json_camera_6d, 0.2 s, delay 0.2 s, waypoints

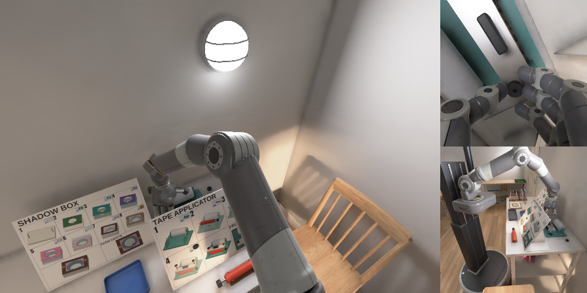R -228 287 965, 0 77 64, -7 64 -77, 20, tips 0 -21 176, 30 13 175, 0 23 179, -30 13 175. Base. Camera 937, 0 -77 -64
{"arm": {"position": [-0.228, 0.287, 0.965], "rotation": [0.998, 0.042, -0.055, -0.069, 0.636, -0.769], "gripper": 0.020, "thumb": [0.000, -0.021, 0.176], "index": [0.030, 0.013, 0.175], "middle": [0.000, 0.023, 0.179], "ring": [-0.030, 0.013, 0.175]}, "base": [0.000, 0.000, 0.000]}

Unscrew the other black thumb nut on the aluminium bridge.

{"arm": {"position": [-0.228, 0.286, 0.962], "rotation": [0.660, 0.474, -0.582, -0.751, 0.423, -0.507], "gripper": 0.031, "thumb": [0.000, -0.027, 0.176], "index": [0.030, 0.020, 0.176], "middle": [0.000, 0.029, 0.179], "ring": [-0.030, 0.020, 0.176]}, "base": [0.000, 0.000, 0.000]}
